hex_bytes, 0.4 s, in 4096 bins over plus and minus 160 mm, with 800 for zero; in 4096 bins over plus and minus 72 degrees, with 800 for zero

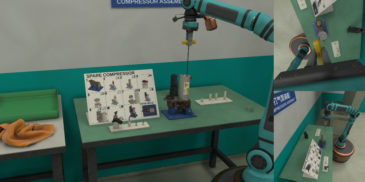R 294 261 1608, 0 100 0, -20 0 98, 17. Camera 1444, 0 32 95, 100 0 0

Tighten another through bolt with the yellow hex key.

8018007C97FB80793AFF4
